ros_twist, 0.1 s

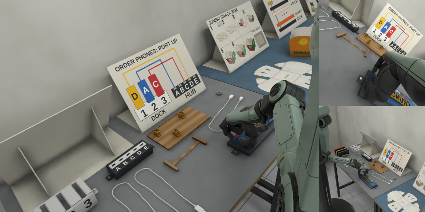R 280 -304 29, 3 0 -100, 96 -29 3, 20, tips 21 28 130, 23 82 130, 8 53 89, -14 49 79. Base. Camera 115 357 660, 48 -67 -56, -86 -50 -14

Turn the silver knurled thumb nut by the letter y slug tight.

twist: {linear: {x: -0.118, y: 0.017, z: -0.009}, angular: {x: 0.00, y: 0.00, z: 0.00}}
gripper: {position: 0.017}
thumb: {thumb_x: 0.000, thumb_y: 0.000, thumb_z: 0.000}
index: {index_x: 0.000, index_y: 0.000, index_z: 0.000}
middle: {middle_x: 0.000, middle_y: 0.000, middle_z: 0.000}
ring: {ring_x: 0.000, ring_y: 0.000, ring_z: 0.000}
cmd_vel: {linear: {x: 0.003, y: 0.000}, angular: {z: 0.01}}
